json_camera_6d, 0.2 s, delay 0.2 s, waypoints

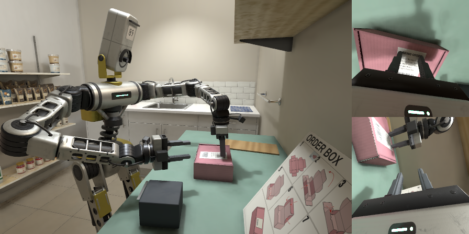R 38 116 707, 97 -5 25, 0 -98 -20, 40. L 200 147 853, 9 98 19, -19 20 -96, 43. Base. Camera 405, 0 -98 -20
{"right": {"position": [0.038, 0.116, 0.707], "rotation": [-0.255, -0.195, 0.947, 0.001, -0.979, -0.202], "gripper": 0.040}, "left": {"position": [0.200, 0.147, 0.853], "rotation": [0.977, -0.048, -0.206, -0.192, 0.199, -0.961], "gripper": 0.043}, "base": [0.000, 0.000, 0.000]}

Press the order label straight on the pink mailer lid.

{"right": {"position": [0.038, 0.115, 0.707], "rotation": [-0.254, -0.194, 0.947, 0.001, -0.980, -0.201], "gripper": 0.040}, "left": {"position": [0.183, 0.076, 0.902], "rotation": [0.994, -0.083, -0.071, -0.061, 0.114, -0.992], "gripper": 0.054}, "base": [0.000, 0.000, 0.000]}
